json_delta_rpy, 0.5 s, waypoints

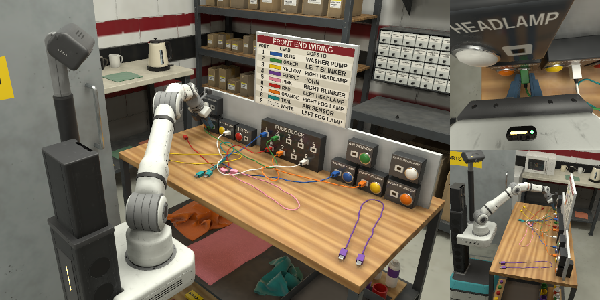R 724 439 50, 55 1 -84, 0 -100 -1, 18. Base. Camera -522 -926 748, 64 65 -41, 71 -70 0

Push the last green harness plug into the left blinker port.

{"arm": {"position": {"x": 5.7, "y": 0.2, "z": -0.2}, "grip": 0.00}, "base": {"forward": 0.1, "left": 0.0, "turn_left": 0.0}}
